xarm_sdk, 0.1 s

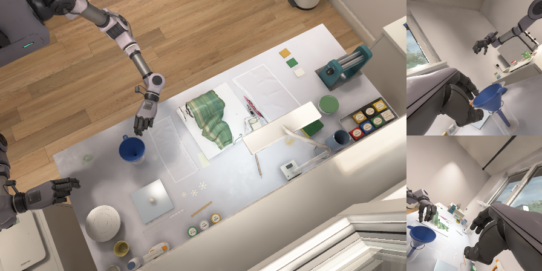R 545 -70 323, 15 60 -78, 15 77 62, 37, tips 15 21 124, 23 73 125, 5 73 126, -11 40 66, -27 38 59. L 417 228 146, 49 -52 -70, -49 50 -72, 29, tips 15 -25 125, 22 -69 126, 5 -69 126, -11 -40 66, -27 -38 59. Base. Camera 893 248 1298, -26 17 -95, 53 84 0
right.set_servo_cartesian([544.6, -70.1, 323.3, 141.7, 1.3, 167.8])
right.set_gripper_position(330)
right.move_thumb(14.8, 20.8, 124.0)
right.move_index(22.8, 73.1, 125.1)
right.move_middle(5.0, 73.0, 125.5)
right.move_ring(-11.3, 39.8, 65.9)
right.move_little(-27.1, 38.0, 59.1)
left.set_servo_cartesian([417.0, 228.2, 146.3, -134.2, -0.6, -136.4])
left.set_gripper_position(257)
left.move_thumb(14.7, -24.8, 124.5)
left.move_index(22.5, -69.1, 125.5)
left.move_middle(5.0, -68.6, 125.6)
left.move_ring(-11.3, -40.2, 65.6)
left.move_little(-27.1, -37.9, 59.0)
base.move(0.0, 0.0, 0.0)

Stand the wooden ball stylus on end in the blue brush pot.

right.set_servo_cartesian([545.0, -71.0, 323.5, 141.7, 1.2, 167.8])
right.set_gripper_position(331)
right.move_thumb(14.8, 20.6, 124.1)
right.move_index(22.7, 72.4, 125.1)
right.move_middle(5.0, 73.1, 125.5)
right.move_ring(-11.3, 39.8, 66.1)
right.move_little(-27.3, 38.0, 58.6)
left.set_servo_cartesian([421.4, 238.5, 152.2, -134.7, -3.8, -127.8])
left.set_gripper_position(262)
left.move_thumb(14.7, -24.3, 124.6)
left.move_index(22.2, -69.1, 126.0)
left.move_middle(5.0, -68.7, 125.6)
left.move_ring(-11.4, -40.2, 65.7)
left.move_little(-27.2, -38.1, 58.7)
